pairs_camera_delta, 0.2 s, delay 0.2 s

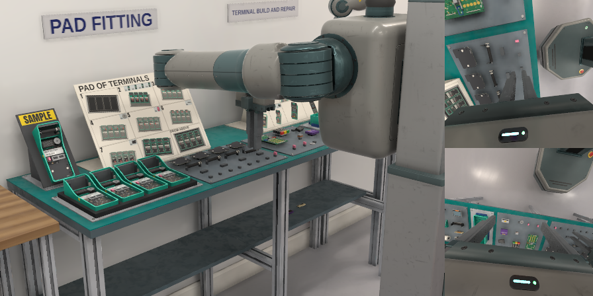R 382 -209 1862, 2 96 29, -72 22 -66, 128. L 102 -11 1763, 1 96 29, 66 21 -72, 17. Base. Camera 572, -1 -95 -30

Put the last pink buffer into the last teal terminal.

R: position x=+0 y=+0 z=+0 rotation rx=+0.0 ry=+0.0 rz=+0.1 | L: position x=+71 y=-7 z=+51 rotation rx=+0.4 ry=+0.6 rz=-0.4 | base forward=+0 left=+0 turn_left=+0.0
